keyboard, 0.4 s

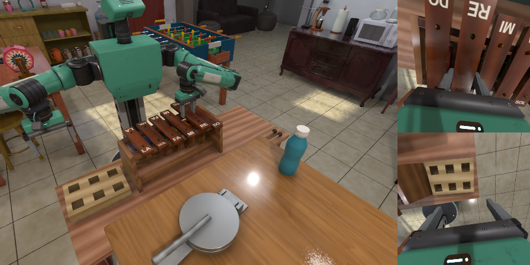R -500 521 574, 1 100 0, -78 1 -62, 110. L -42 563 865, 0 100 0, -78 0 -63, 48. Base. Camera 800, 1 62 79, 100 -2 0

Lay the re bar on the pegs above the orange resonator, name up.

L> a1 f9 s1 x10
